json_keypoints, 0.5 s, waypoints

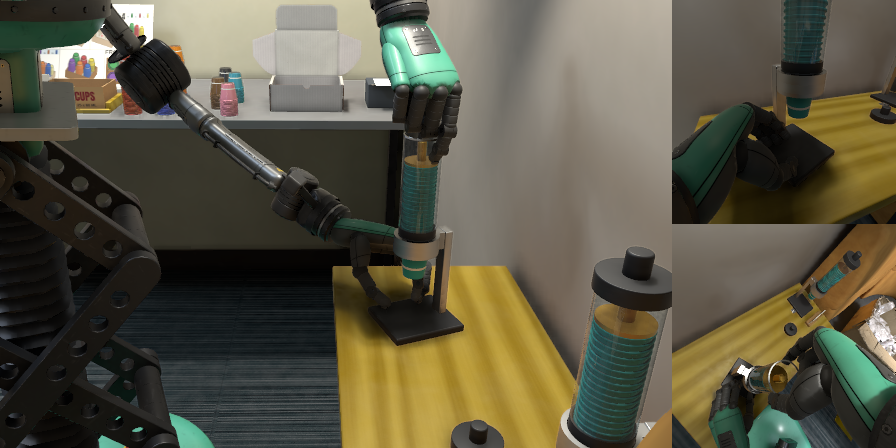R 446 -251 251, 6 21 -98, 2 -98 -21, 26, tips 13 19 124, 14 75 125, 7 45 63, -10 43 56, -22 42 51. L 435 -221 25, -2 -71 -71, -89 34 -31, 27, tips 18 -32 122, 21 -74 126, 4 -74 125, -9 -77 119, -27 -78 109. Camera 75 -888 456, 35 85 -39, 93 -37 1
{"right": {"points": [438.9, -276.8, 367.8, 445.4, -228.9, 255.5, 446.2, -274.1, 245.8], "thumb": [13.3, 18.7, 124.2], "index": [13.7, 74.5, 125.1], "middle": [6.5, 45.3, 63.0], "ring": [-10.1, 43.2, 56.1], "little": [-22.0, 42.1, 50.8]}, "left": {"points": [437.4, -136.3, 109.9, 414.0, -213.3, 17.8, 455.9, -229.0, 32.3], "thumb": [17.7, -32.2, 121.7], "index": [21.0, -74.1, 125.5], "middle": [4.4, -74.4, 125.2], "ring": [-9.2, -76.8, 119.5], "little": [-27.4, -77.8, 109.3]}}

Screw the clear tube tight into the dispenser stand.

{"right": {"points": [442.7, -279.4, 366.3, 445.6, -228.6, 254.8, 448.5, -276.8, 244.0], "thumb": [13.3, 15.8, 124.6], "index": [13.2, 76.8, 125.4], "middle": [6.5, 44.0, 63.2], "ring": [-10.2, 43.4, 56.0], "little": [-21.1, 40.7, 51.9]}, "left": {"points": [437.5, -136.5, 93.9, 405.6, -210.4, -0.1, 459.5, -230.6, 16.6], "thumb": [14.6, -19.2, 124.5], "index": [21.0, -74.3, 125.6], "middle": [3.6, -73.3, 124.6], "ring": [-12.5, -75.7, 121.4], "little": [-27.4, -78.0, 109.3]}}
